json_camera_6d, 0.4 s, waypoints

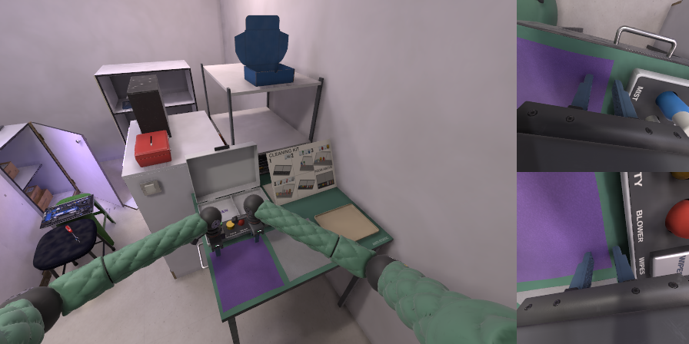R -17 306 972, 1 81 58, -38 -54 75, 32. L -184 348 919, 1 81 58, -38 -53 75, 32. Base. Head -10 37. Camera 853, 0 -79 -61
{"right": {"position": [-0.017, 0.306, 0.972], "rotation": [-0.924, 0.228, -0.306, -0.382, -0.535, 0.754], "gripper": 0.032}, "left": {"position": [-0.184, 0.348, 0.919], "rotation": [-0.924, 0.228, -0.307, -0.382, -0.534, 0.754], "gripper": 0.032}, "base": [0.000, 0.000, 0.000], "head": [-0.174, 0.645]}

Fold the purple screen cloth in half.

{"right": {"position": [-0.015, 0.315, 0.975], "rotation": [-0.924, 0.229, -0.305, -0.382, -0.536, 0.753], "gripper": 0.032}, "left": {"position": [-0.182, 0.356, 0.921], "rotation": [-0.924, 0.228, -0.307, -0.382, -0.534, 0.754], "gripper": 0.032}, "base": [0.000, 0.000, 0.000], "head": [-0.174, 0.645]}
